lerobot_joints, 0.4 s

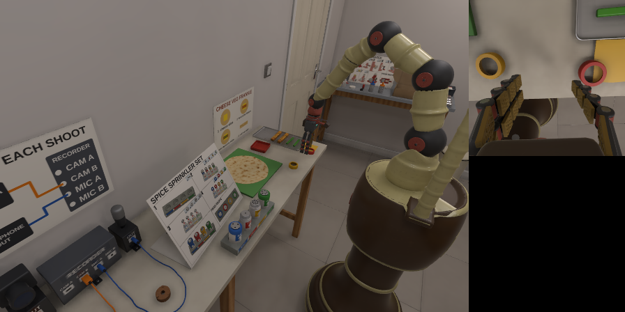R joints 23 15 38 95 2 32 -24, 509 -198 941, 0 2 -100, 0 -100 -2, 78. Torso joints 305. Base. Camera 162 1075 1695, 46 -70 -55, -83 -56 1
{"j1.pos": 23.1, "j2.pos": 15.4, "j3.pos": 38.0, "j4.pos": 95.2, "j5.pos": 1.8, "j6.pos": 31.5, "j7.pos": -24.3, "grip.pos": 59, "t1.pos": 304.9, "forward.pos": 0.0, "left.pos": 0.0, "turn_left.pos": 0.0}

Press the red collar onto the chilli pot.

{"j1.pos": 30.3, "j2.pos": 21.0, "j3.pos": 37.1, "j4.pos": 89.7, "j5.pos": 0.4, "j6.pos": 32.0, "j7.pos": -30.3, "grip.pos": 59, "t1.pos": 304.9, "forward.pos": 0.1, "left.pos": 0.1, "turn_left.pos": 0.0}
